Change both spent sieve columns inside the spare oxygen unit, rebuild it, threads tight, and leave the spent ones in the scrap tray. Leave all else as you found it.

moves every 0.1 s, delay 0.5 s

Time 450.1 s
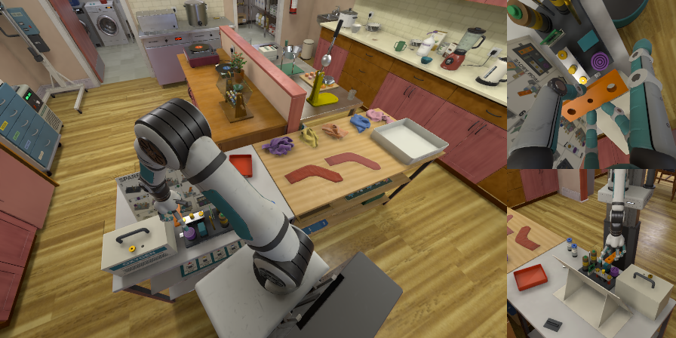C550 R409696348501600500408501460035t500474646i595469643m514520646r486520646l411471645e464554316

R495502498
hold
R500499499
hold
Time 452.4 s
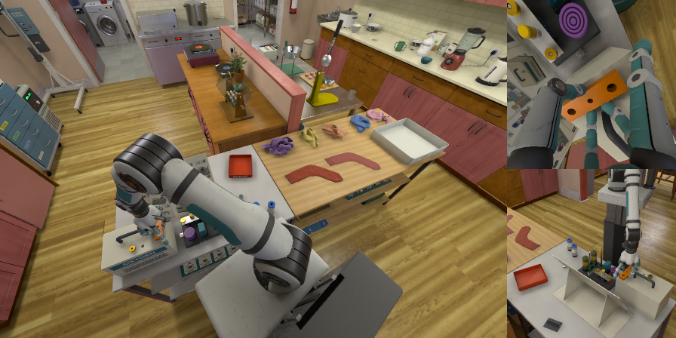C550 R387711340500600500408500460035t500474646i595469643m514520646r485520646l411471645e449570314

Rt500495500i504499497m505505500r496505500l495498497
Rt500494500i510497493r495506500l487496493
R501495500t500496500i513496490m503504500r497504500l487496492
R501487500t500499500i512496491l487496491
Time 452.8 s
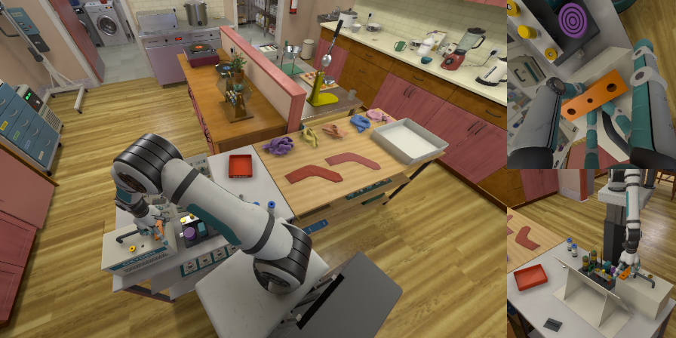C550 R387710340500600500408500460038t500472646i595469643m515522647r485522647l411471645e449570314

R502476500t500501500i508497493l489496491
R502464500i505498495l492497493
R501463500i503499497l495498496
R501471500l497499498
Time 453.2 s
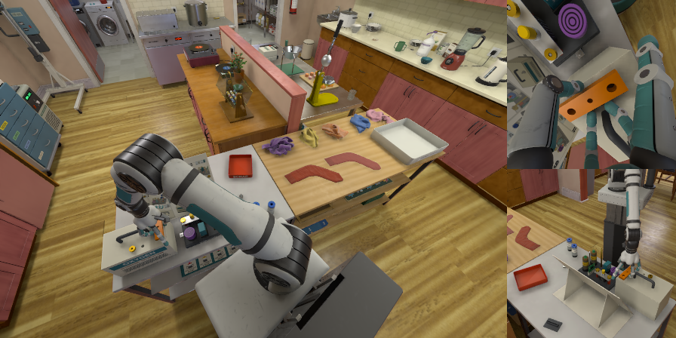C550 R387710340500600500408500460049t500466647i601467639m519526647r481526647l402468640e449570314

R502484500
R501493500
hold
Rl499500499
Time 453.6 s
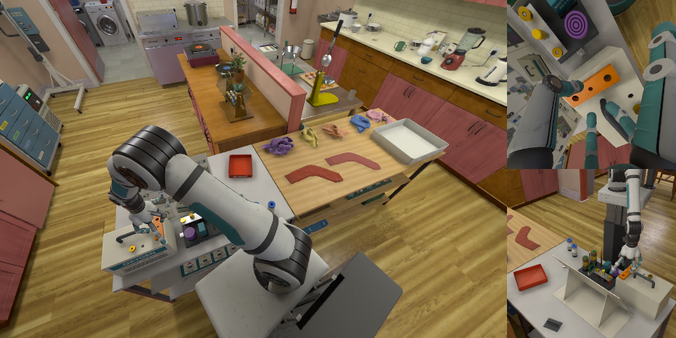C550 R387699340500600500408500461050t500467646i611464631m519527647r481527647l389464631e453564312

hold
Rt500497501i499500501m502502501r498502501l500500499
Rt500484505i493502506m510513504r490513504l506502505
Rt500466505i483505512m521529504r479529504l515505510
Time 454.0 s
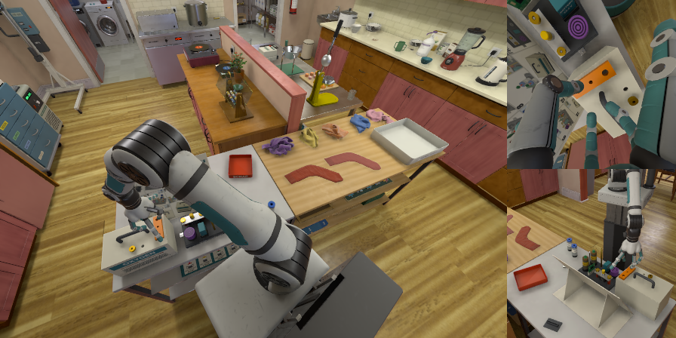C550 R387693340500600500408500461050t500467646i612464630m519527647r481527647l388463630e456560311

Rt500456501i477507515m528539500r472539500l520507512
Rt500463496i481506511m524533496r476533496l516505508
Rt500476494i488504506r486519495
Rt500488496
hold
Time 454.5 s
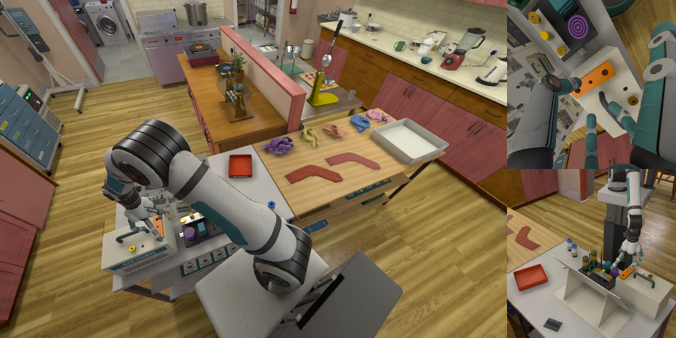C550 R387693340500600500408500460070t500456650i608465633m525535650r475535650l395466636e456560311

hold
Rt500501500
R503498501t500508500i496501500m498497499r502497500l503501500
R506497502t500511500i493503500m496494499r504494500l507502500
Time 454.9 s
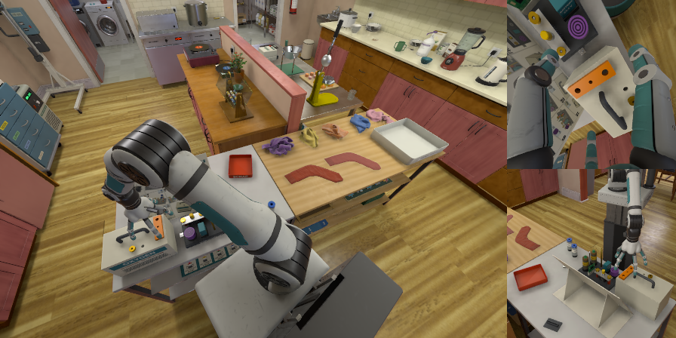C550 R387693340500600500408500460158t500412647i587471646m552571648r448571648l415472647e456560311

R512497505t500512500i491503500m495493500r505493500l509503500
R519497509500499500500t500509500i491503500m494493500r506492500l510503500
R526498514500498500500t500506500i491503500m494492500r506492500l510503500
R532500518500497500500t500505500i490503500m494491500r506492500l510503500
